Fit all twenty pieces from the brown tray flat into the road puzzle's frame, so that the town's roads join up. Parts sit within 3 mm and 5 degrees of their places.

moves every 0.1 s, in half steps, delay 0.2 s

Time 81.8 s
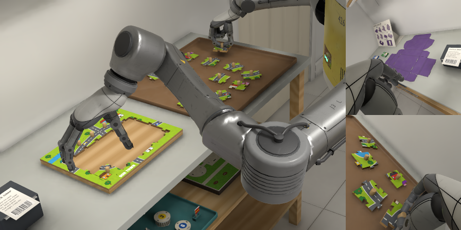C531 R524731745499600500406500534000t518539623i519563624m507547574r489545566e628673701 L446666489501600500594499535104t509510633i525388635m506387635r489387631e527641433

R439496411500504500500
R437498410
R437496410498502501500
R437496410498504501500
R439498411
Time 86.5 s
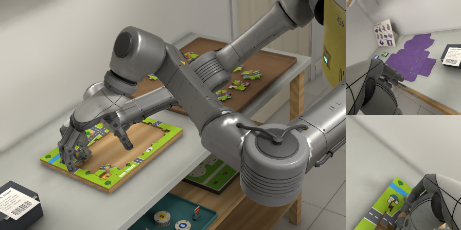C531 R409734586498600501416498555000t518539623i519563624m507547573r489545566e509693617 L446666488501600500594499535104t509510633i525388635m506387635r489387631e528641433

R502504503
R502506503
hold
hold
hold
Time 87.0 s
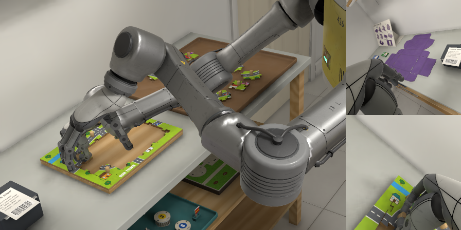C531 R409736586498600502416497554000t518539623i519563624m507547573r489545566e509694616 L446666488501600500594499535104t509510633i525388635m506387635r489387631e528641433

R501502502t500502499i500498499
R502504503t500499500i500499500
Ri500501500
R501500502
Rt500499500i500501500
R503496501i500502500
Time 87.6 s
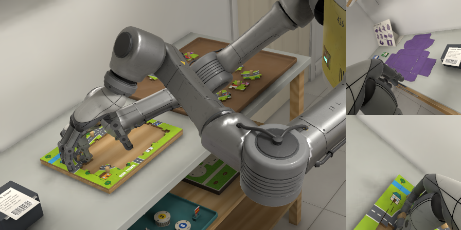C531 R409737586498600502416497554002t517537623i519563625m507547573r489545566e509694616 L446666488501600500594499535104t509510633i525388635m506387635r489387631e528641433

R504480502498502501500t499495500i499505500
R506466508498506501500t499493499i499507499m500500503r500499503
R518464529500508500500t499493499i499506499m500500505r500499504
R532472553500508500500m500500505r500499504
R544484574500510500500t500499500m500500503
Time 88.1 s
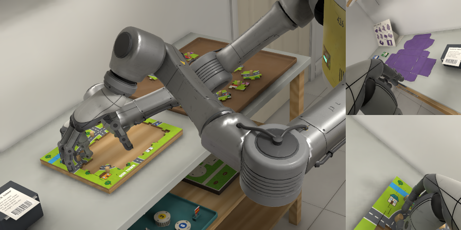C531 R409734586498600502417497555007t517534623i518567625m507547573r489545566e509694617 L446666488501600500594499535104t509510633i525388635m506387635r489387631e528641433

R551494588501510497500m499500502r500500502e531528569
R555500593501510497500e536526573
R555502593499510498500m500500501
R555500593499510498500
R555500593501510497500
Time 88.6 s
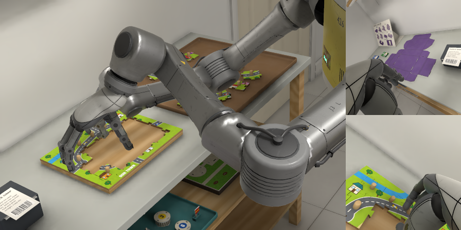C531 R419729604498600502422497562014t516529622i518572624m507547579r489543571e517701633 L446666489501600500594499535104t509510633i525388635m506387635r489387631e528641433

R555500593501512497500
R555500593501512497500e545512561
R554500592501510497500
R556500592501510497500
R555500591500510500500
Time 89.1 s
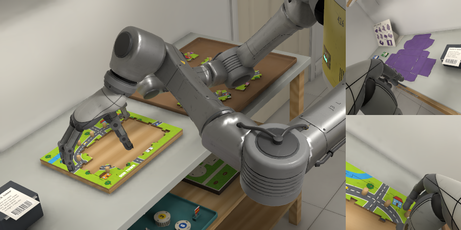C531 R435729631498600501429498570014t516529622i518572624m507547580r489544571e530707651 L446666489501600500594499535104t509510633i525388635m506387635r489387631e528641433

R554500592500510500500
R554500592501510497500e551498552
R555498591501510497500e551494552
R555498591500510500500e553496548
R553498590500510500500e552496544
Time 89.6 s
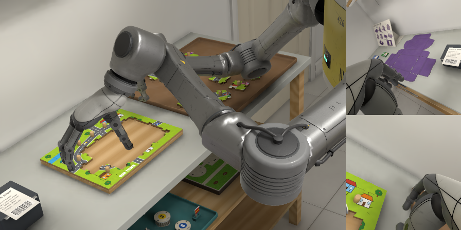C531 R450730656499600501436499577014t516529622i518572624m507547580r489544571e546709666 L446666489501600500594499535104t509510633i525388635m506387635r489387631e527641433

R553498590502512499500e552492540
R554498589502512499500e553490538
R554500589500510500500
R554498589500510500500
R554498589500510500500
